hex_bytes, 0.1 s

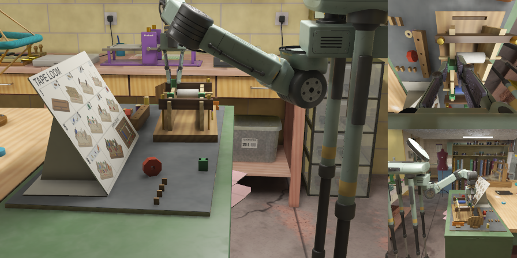R -68 292 1525, 0 99 -15, 100 0 -3, 19. Base. Camera 1306, 0 29 96, 100 0 0

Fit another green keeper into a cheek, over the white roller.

8057FF825800800800E9F800800800
